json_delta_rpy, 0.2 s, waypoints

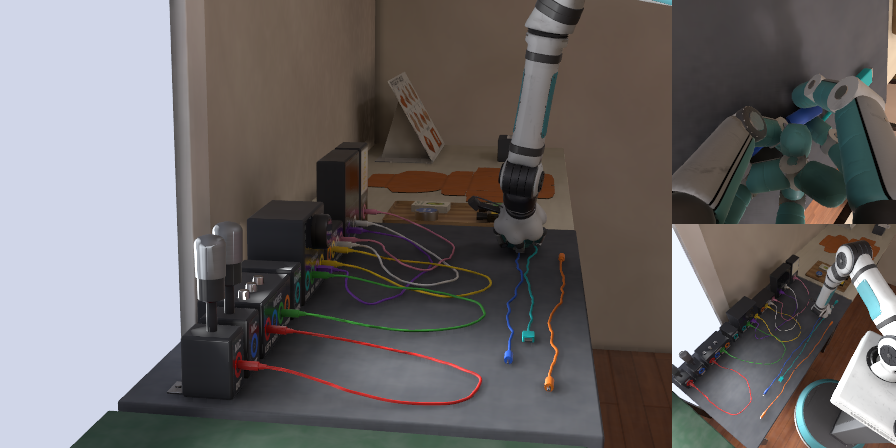R 433 -429 1, 0 -70 -72, -95 -23 22, 21, tips 0 13 126, 23 -8 147, 15 20 147, 15 -9 106, 22 8 82. Base. Camera 407 1730 519, 18 -96 -21, -98 -19 0

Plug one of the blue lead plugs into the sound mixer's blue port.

{"arm": {"position": {"x": -0.1, "y": 0.1, "z": -0.6}, "grip": 0.18, "thumb": {"thumb_x": 0.0, "thumb_y": 15.1, "thumb_z": -25.8}, "index": {"index_x": -7.7, "index_y": 2.6, "index_z": -0.1}, "middle": {"middle_x": -5.2, "middle_y": -7.3, "middle_z": -0.2}, "ring": {"ring_x": -2.6, "ring_y": -7.9, "ring_z": -12.3}, "little": {"little_x": -1.3, "little_y": -1.6, "little_z": 11.3}}, "base": {"forward": -0.1, "left": 0.0, "turn_left": 0.0}}
